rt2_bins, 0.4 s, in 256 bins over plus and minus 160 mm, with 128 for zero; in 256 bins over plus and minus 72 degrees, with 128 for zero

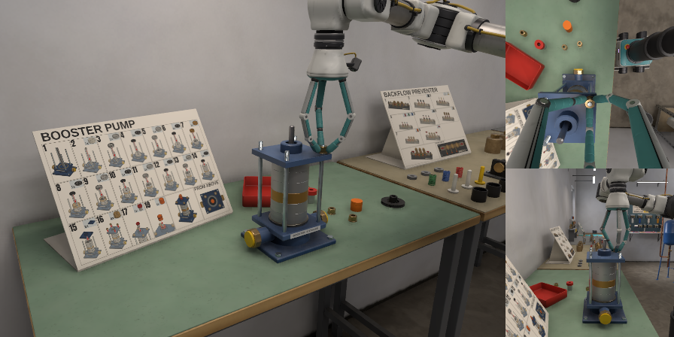R 436 166 231, 0 0 -100, -83 55 0, 14, tips 0 -13 199, 11 7 199, -12 6 198. Camera -149 811 458, 75 -58 -31, -61 -79 1

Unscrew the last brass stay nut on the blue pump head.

0 127 128 127 128 128 214 255 128 128 129 129 128 128 128 128 128
